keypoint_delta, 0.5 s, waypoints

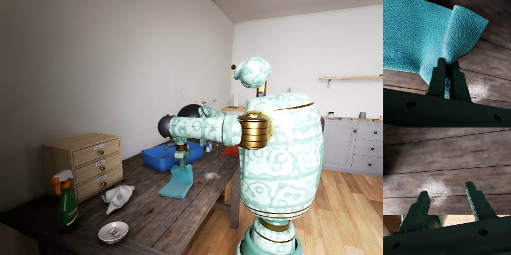R 74 367 1310, -6 99 -12, 32 13 94, 54. L -45 453 1116, 7 98 18, 28 -19 94, 7. Base. Camera 539, 0 19 98, 100 0 0

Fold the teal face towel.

R500500500 L477503424514478546517487558 B500500500
